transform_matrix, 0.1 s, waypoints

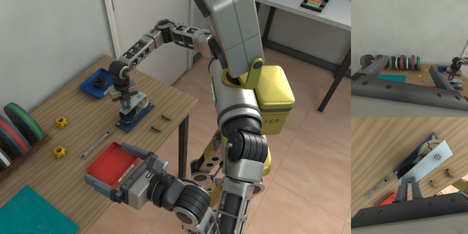R 440 -208 110, -1 0 -100, -92 -40 0, 12. L 393 307 500, 84 -53 -7, -53 -81 -24, 110. Base. Camera 257 646 1069, -2 -63 -77, -100 4 0
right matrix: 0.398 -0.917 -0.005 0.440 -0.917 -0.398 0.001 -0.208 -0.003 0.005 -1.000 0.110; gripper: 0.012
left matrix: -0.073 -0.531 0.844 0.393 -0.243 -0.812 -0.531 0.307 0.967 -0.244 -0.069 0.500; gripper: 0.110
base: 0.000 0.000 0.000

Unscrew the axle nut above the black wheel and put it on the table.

right matrix: 0.959 -0.282 -0.005 0.441 -0.282 -0.959 -0.004 -0.208 -0.003 0.005 -1.000 0.110; gripper: 0.000
left matrix: -0.073 -0.531 0.844 0.394 -0.243 -0.812 -0.531 0.307 0.967 -0.244 -0.069 0.499
